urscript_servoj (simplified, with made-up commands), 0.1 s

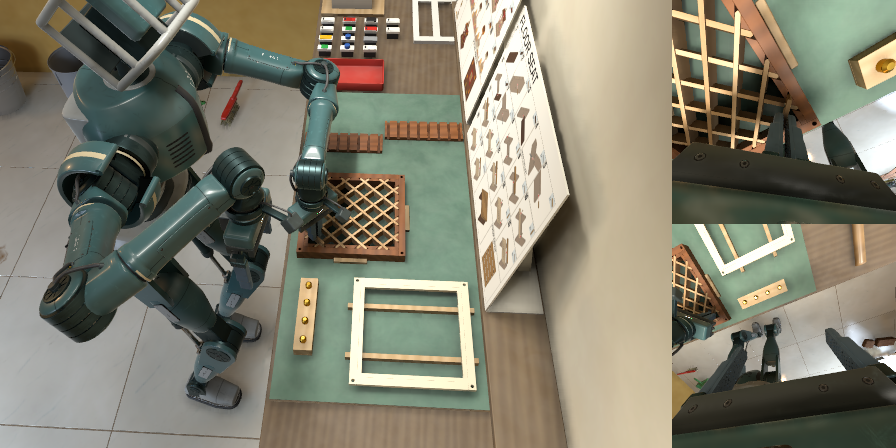R joints 128 66 -98 113 -64 108 -130, 360 -298 1188, 0 0 -100, 0 -100 0, 110. L joints 74 10 -89 95 -105 91 48, 391 -31 910, -1 2 -100, -60 -80 0, 5. Torso joints 431. Base. Camera 638 -868 2057, -14 60 -79, 98 20 -2
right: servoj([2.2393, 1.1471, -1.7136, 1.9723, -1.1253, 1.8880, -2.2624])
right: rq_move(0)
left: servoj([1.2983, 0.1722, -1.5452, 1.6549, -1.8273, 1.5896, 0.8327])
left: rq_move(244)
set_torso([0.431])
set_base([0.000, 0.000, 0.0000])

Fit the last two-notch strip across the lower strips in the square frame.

left: servoj([1.2931, 0.1721, -1.5495, 1.6499, -1.8325, 1.5832, 0.8300])
left: rq_move(255)
